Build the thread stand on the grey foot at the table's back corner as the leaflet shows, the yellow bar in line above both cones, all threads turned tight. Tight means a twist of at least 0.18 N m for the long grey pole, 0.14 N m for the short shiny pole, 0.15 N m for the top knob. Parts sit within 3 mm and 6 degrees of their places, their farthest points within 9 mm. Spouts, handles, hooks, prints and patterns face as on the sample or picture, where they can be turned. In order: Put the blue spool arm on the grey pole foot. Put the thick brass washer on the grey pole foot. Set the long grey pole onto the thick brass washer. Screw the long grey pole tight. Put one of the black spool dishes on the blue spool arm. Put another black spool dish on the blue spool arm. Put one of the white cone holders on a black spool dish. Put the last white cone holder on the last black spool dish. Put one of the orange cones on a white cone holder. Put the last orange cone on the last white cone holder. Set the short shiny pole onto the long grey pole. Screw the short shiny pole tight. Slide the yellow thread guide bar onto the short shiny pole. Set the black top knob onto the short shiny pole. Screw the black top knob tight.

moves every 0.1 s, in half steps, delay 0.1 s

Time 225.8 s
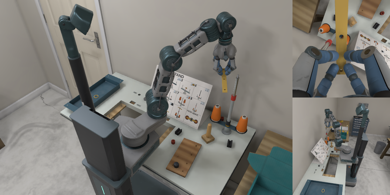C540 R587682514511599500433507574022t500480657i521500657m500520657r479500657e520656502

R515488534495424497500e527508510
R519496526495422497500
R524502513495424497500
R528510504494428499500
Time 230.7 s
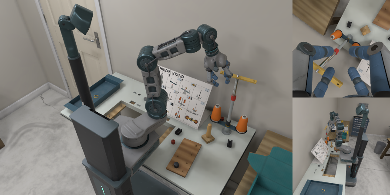C540 R580688496536593498449522583050t500466658i535500657m500535657r466500657e491654502

R481552447527580498500e469510510
R484560452529578500500e479506510
R484564458526576501500e489504512
R487564456526576501500
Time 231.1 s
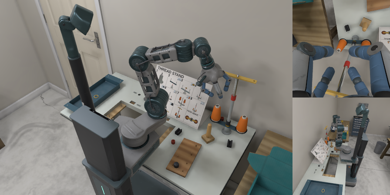C540 R575700484537593496511500599050t500466658i535500657m500535657r466500657e483656505

R486566458527576500500
R486564458527576500500
R486566458527576500500
R487566456525578499500
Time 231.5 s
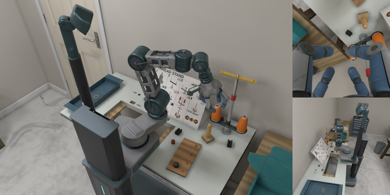C540 R572714475534594495562482576050t500466658i535500657m500535657r466500657e484656507

R486566458525578499500
R486564460525576499500
R486564458523576499500
R484566458522578501500
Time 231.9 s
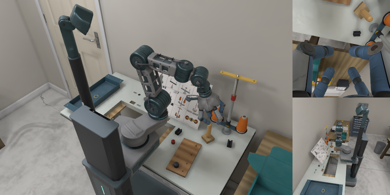C540 R569729466532595493592471526050t500466658i535500657m500535657r466500657e488656506

R478566461522576501500
R469566463522574501500
R454566468520568504500
R440566473517562508500e526492495
